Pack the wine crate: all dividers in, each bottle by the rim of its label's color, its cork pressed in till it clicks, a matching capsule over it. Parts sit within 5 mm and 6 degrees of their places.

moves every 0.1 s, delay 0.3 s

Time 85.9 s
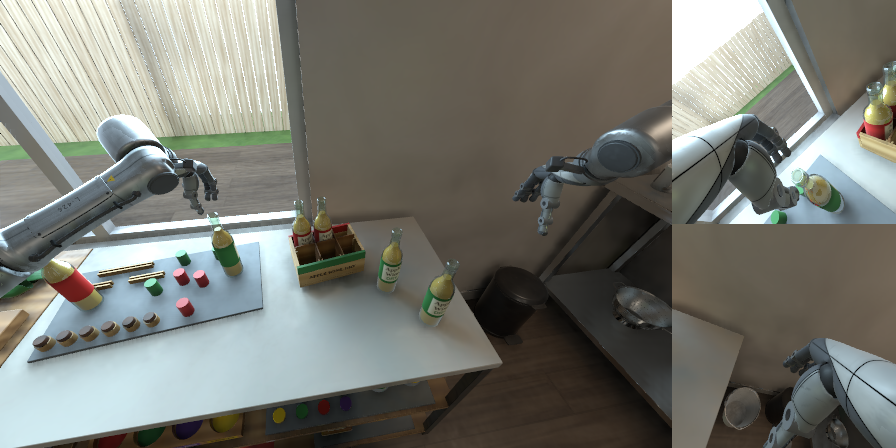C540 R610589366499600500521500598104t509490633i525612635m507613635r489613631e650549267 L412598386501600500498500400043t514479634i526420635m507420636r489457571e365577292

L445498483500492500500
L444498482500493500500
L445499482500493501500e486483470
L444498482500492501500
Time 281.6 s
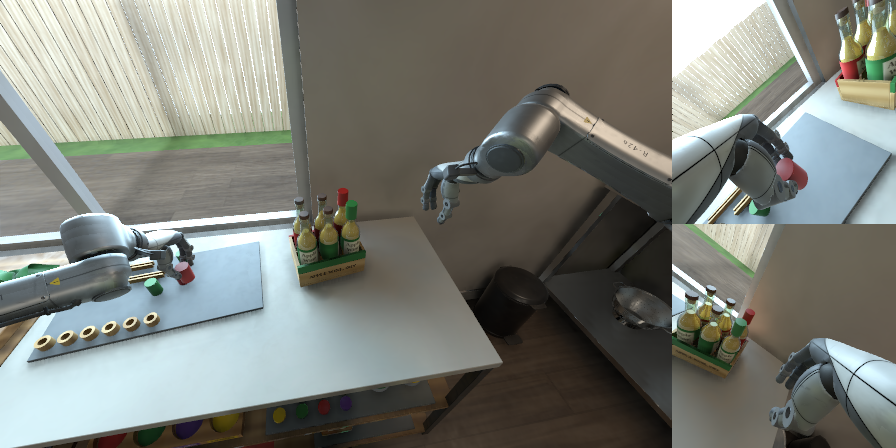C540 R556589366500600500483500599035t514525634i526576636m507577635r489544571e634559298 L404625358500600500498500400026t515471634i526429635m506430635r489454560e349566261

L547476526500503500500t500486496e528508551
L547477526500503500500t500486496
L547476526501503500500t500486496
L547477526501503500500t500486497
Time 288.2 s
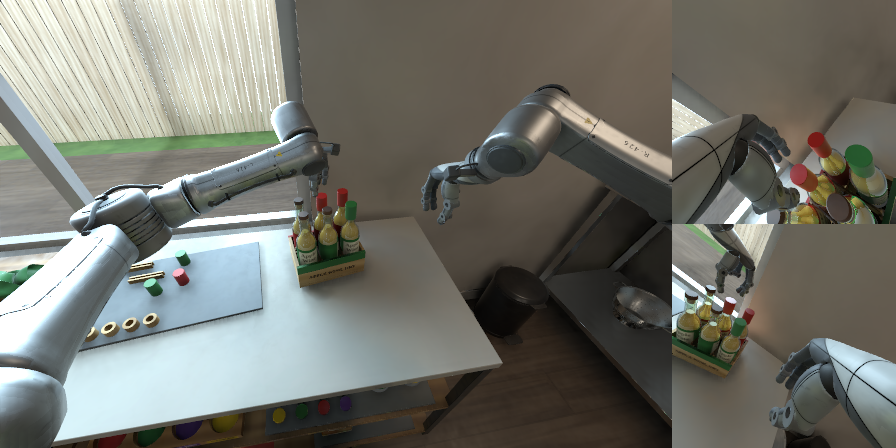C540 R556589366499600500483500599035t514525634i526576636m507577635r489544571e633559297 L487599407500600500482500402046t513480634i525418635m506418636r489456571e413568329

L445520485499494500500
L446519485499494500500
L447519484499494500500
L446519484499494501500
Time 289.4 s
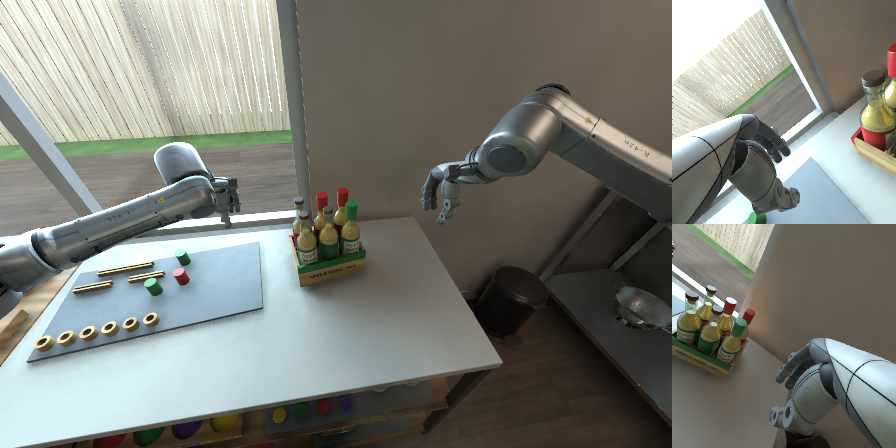C540 R556589366499600500483500599035t514525634i526576636m507577635r489544571e634559297 L424613390500600500509500400046t513481634i525418635m506418636r489456571e368574297

L448520485500494501500e483495471
L449522485500494500500e485496472
L454529486500494500500
L459535488500494500500
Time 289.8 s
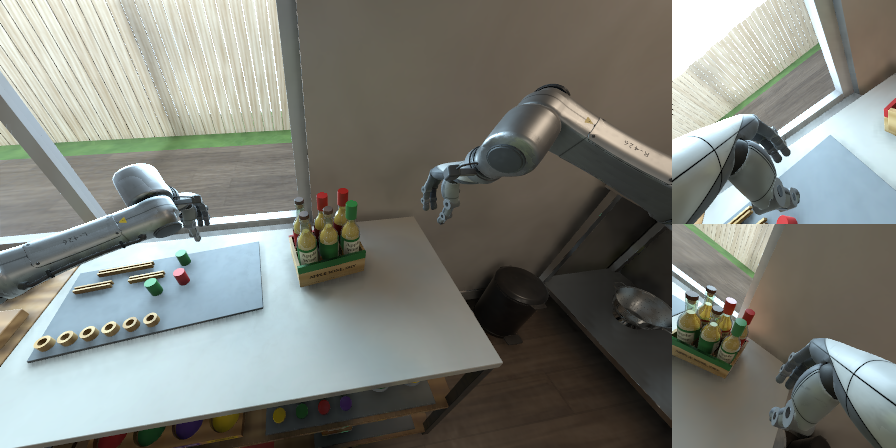C540 R556589366499600500483500599035t514525634i526576636m507577635r489544571e634559297 L402621385500600500517500402046t513481634i525418635m506418636r489456571e359574283

L471543491500496500500
L481545494
L491538496
L497527497
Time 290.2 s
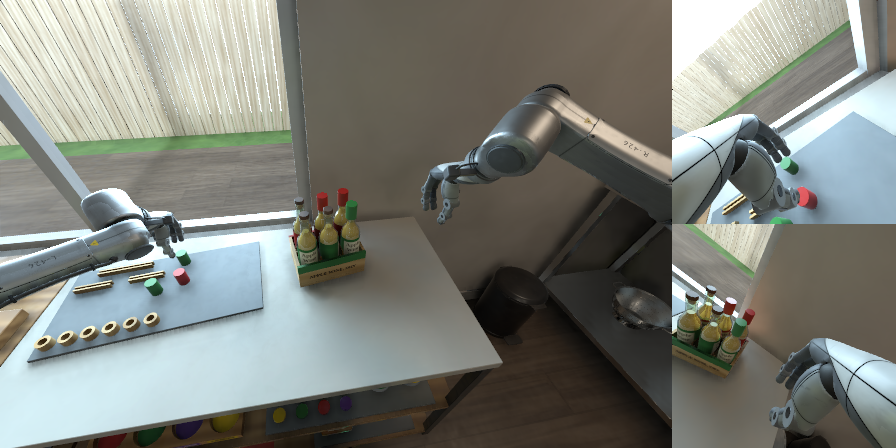C540 R556589366499600500483500599035t514525634i526576636m507577635r489544571e634559297 L385631380500600500525500403046t513481634i525418635m506418636r489456571e354574273

L500513498
L501504498
hold
hold
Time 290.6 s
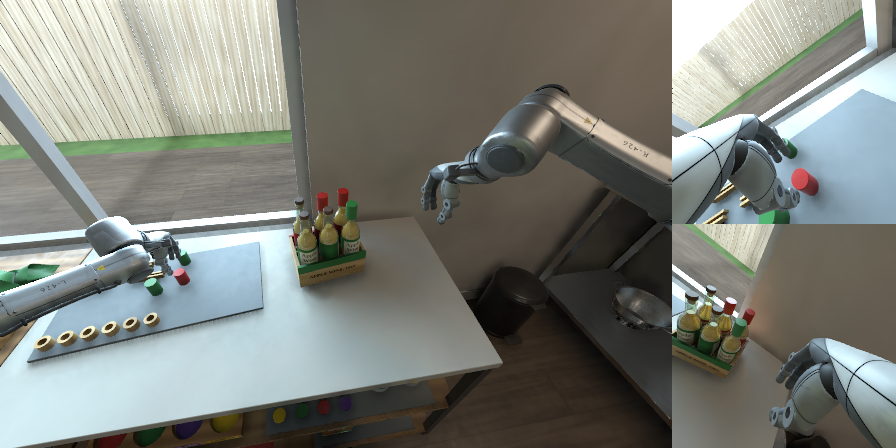C540 R556589366500600500483500599035t514525634i526576636m507577635r489544571e634559297 L377648378501600500527499404046t513481634i525418635m506418636r489456571e355582270

hold
L501499500
L502499500
hold
hold
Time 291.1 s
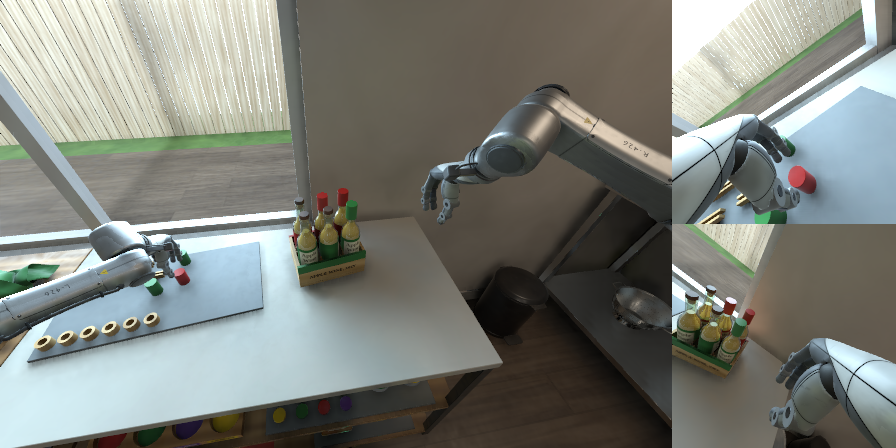C540 R556589366500600500483500599035t514525634i526576636m507577635r489544571e634559297 L377650378500600500527500404046t513481634i525418635m506418636r489456571e355583270

L501498499
hold
L501499499t501497500i500502500m500502500
L500505499t501493500i500505500m500506500
L500511499
L501515499t501495500i500505500m500506500
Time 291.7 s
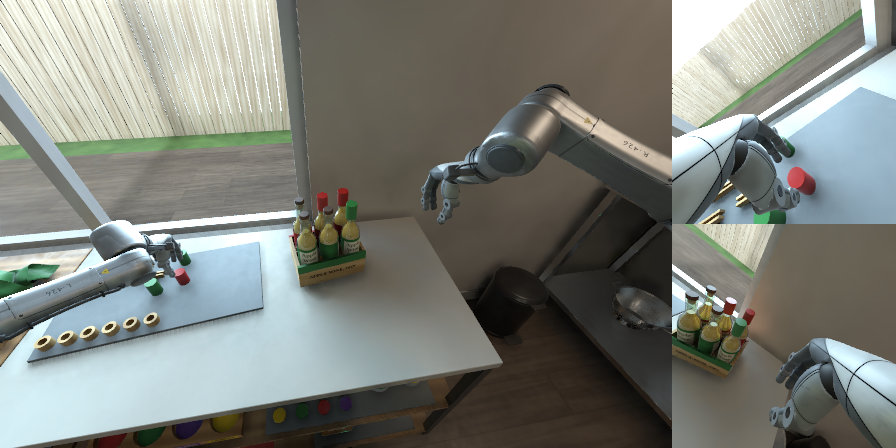C540 R556589366500600500483500599035t514525634i526576636m507577635r489544571e634559297 L378650378500600500527500404046t513481634i525418635m506418636r489456571e355583270

L501516499t501496500i500505500m500506500
L500515499t501496500i500505500m500506500
L501512498t501496500i500505500m500506500
L501507498t500501500i500505500m501501500
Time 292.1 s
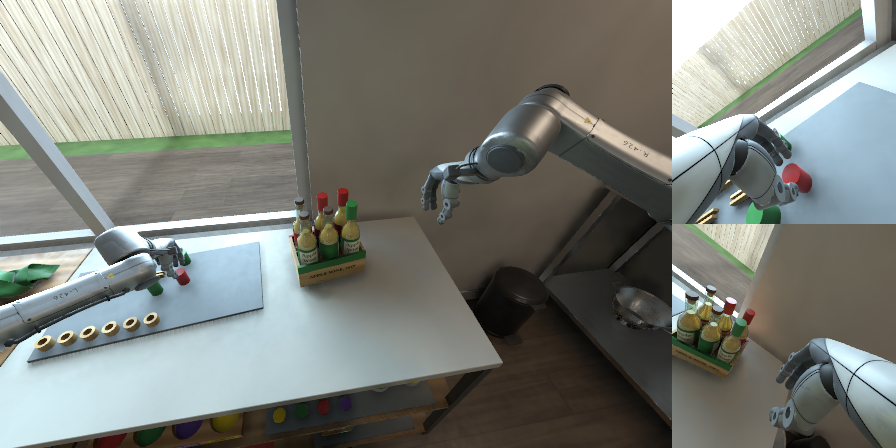C540 R556589366500600500483500599035t514525634i526576636m507577635r489544571e634559297 L378654378501600500527500404034t515474634i525423635m506424636r489456571e356585270

Lt500497499i500501500m500502499
Lt501490498i500502499m500504498r500500499
Lt502485496i499504498m500506497r500500497
Lt501488497m500505498
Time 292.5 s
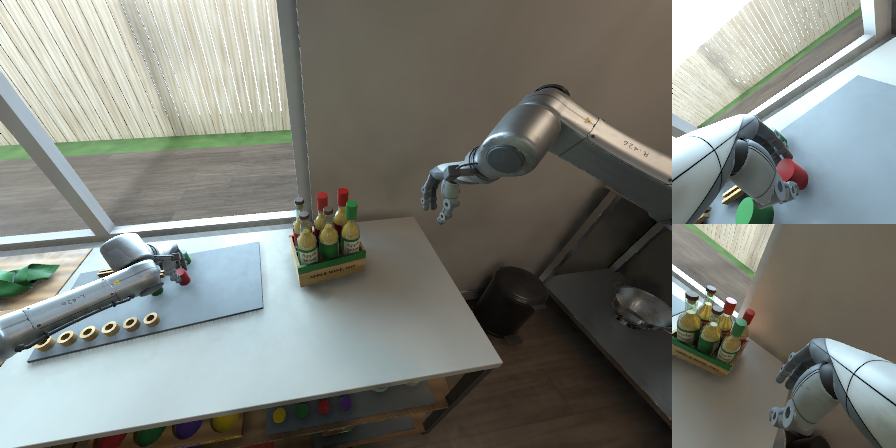C540 R556589366500600500483500599035t514525634i526576636m507577635r489544571e634559297 L378659378500600500527500404028t515473635i526429636m507429636r489456571e357589270

Lt501490498i499504499r500500497
Lt501490498r500500497
Lt501490498r500500497
L501497500
L501489500t501490498r500499497e498491503
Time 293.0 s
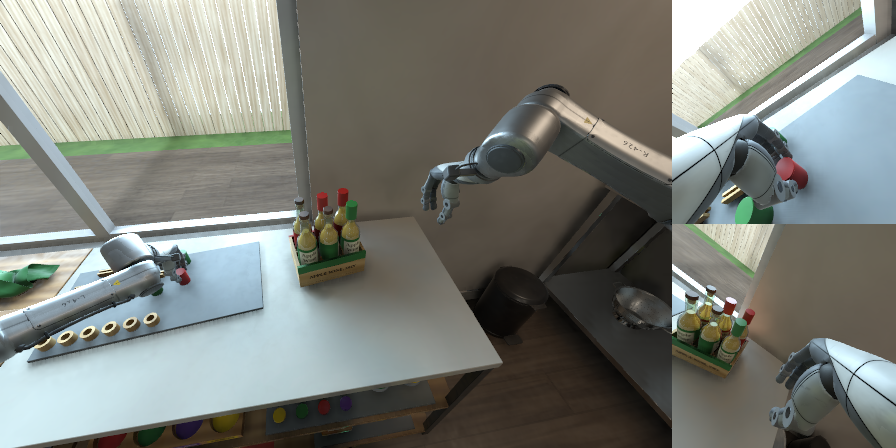C540 R556589366500600500483500599035t514525634i526576636m507577635r489544571e634559297 L378659378500600500527500404026t515471634i525428635m507429635r489456568e357589270

L502477500500501501500
L508463501500503501500t501489498i499505499m500506498r500499497
L518454503500505500500
L530454506500506500500t501489497r500499498
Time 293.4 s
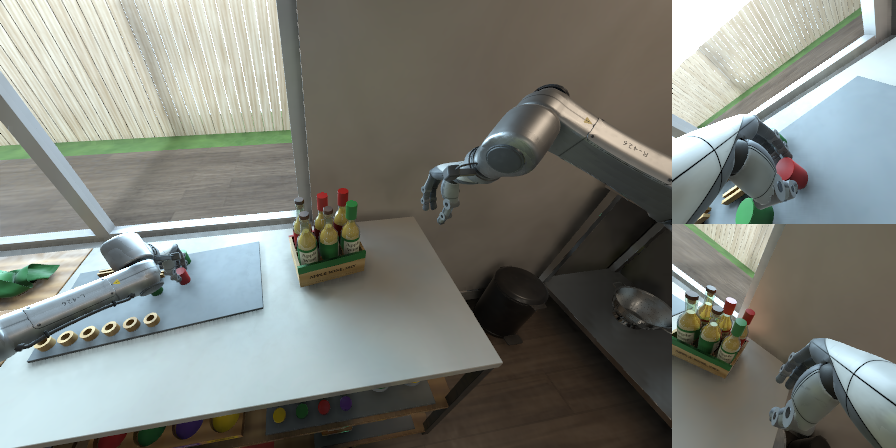C540 R556589366500600500483500599035t514525634i526576636m507577635r489544571e634559297 L378658378500600500527500404027t515471634i525428635m507429635r489456564e357587270

L540460510500506500500t501487497i500506499m500507498
L547465512500505500500t501489497i500505499m500506498r500499499
L549468512500505500500t501488497i499506499m500507498
L549469512499505500500t501486496i499507498
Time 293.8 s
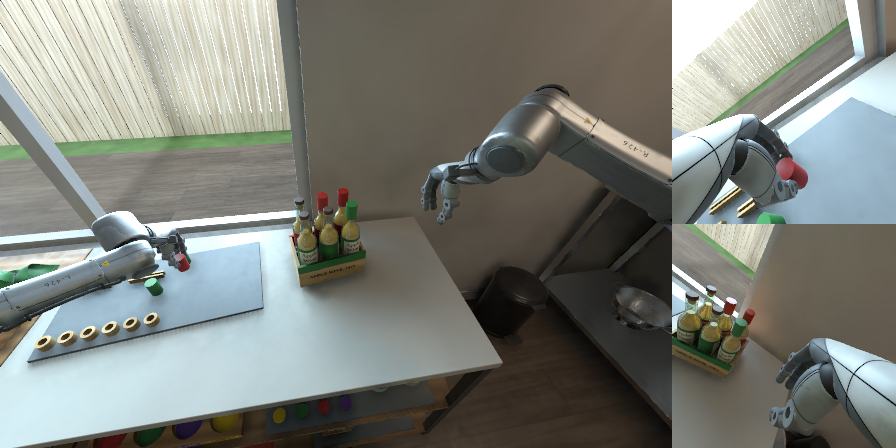C540 R556589366500600500483500599035t514525634i526576636m507577635r489544571e634559297 L384642380500600500521500402026t515471634i525428635m507429635r489455561e355579273

L549469512499506499500t501486496e518496533
L550469512500506499500t501486496m499508497e520495534
L549469512500505500500t501486496e522495534
L549469512500505500500t501488498i499505499m500507498
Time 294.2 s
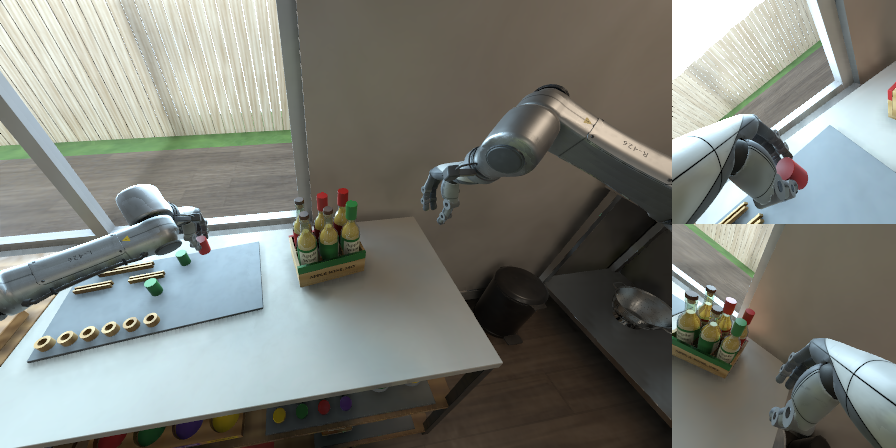C540 R556589366500600500483500599035t514525634i526576636m507577635r489544571e634559297 L404629385499600500514500401026t515471634i526428636m507429636r489454560e360578283

L549469512500506500500t501487497i499506499
L549469512500506500500t501488498i499505499m500506498
L549469511500505500500t501490498m500505498
L549470511500505500500t501490498
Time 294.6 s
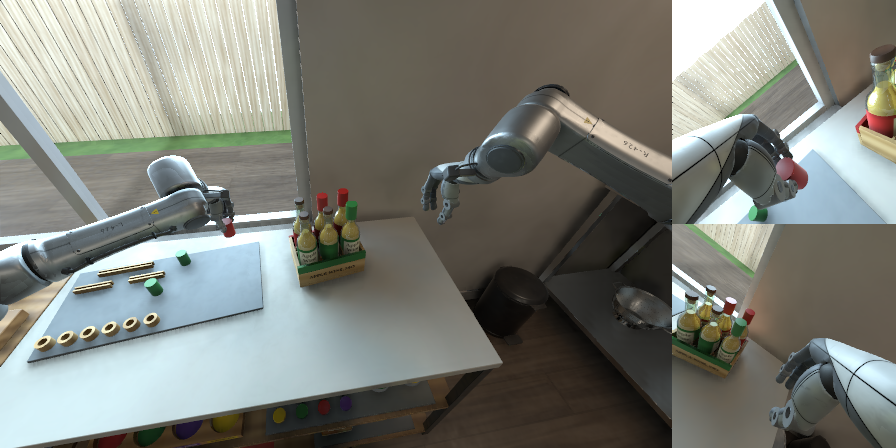C540 R556589366500600500483500599035t514525634i526576636m507577635r489544571e634559297 L421618390500600500508500400026t515471634i526428635m506429635r489454560e368576296

L549470512501505499500t501490498
L549469512501505499500e536485531
L548469512500505500500
L547472511500506500500
